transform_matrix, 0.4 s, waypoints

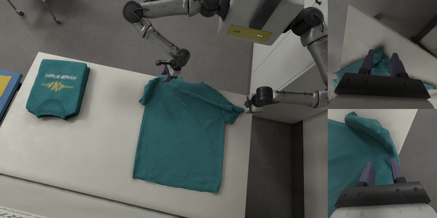R 318 -382 78, 28 -41 -87, -87 -48 -5, 40. L 399 118 73, -1 0 -100, 95 32 -1, 41. Base. Camera 893 -305 1138, -34 -4 -94, -21 98 3
right matrix: 0.399 -0.874 0.277 0.318 -0.772 -0.483 -0.412 -0.382 0.494 -0.049 -0.868 0.078; gripper: 0.040
left matrix: -0.323 0.946 -0.008 0.399 0.946 0.323 0.001 0.118 0.004 -0.007 -1.000 0.073; gripper: 0.041
base: 0.000 0.000 0.000

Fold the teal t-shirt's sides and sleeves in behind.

right matrix: 0.043 -0.992 0.123 0.318 -0.945 -0.080 -0.318 -0.389 0.326 -0.102 -0.940 0.130; gripper: 0.044
left matrix: -0.548 0.836 -0.006 0.398 0.836 0.548 -0.002 0.114 0.002 -0.006 -1.000 0.134; gripper: 0.043
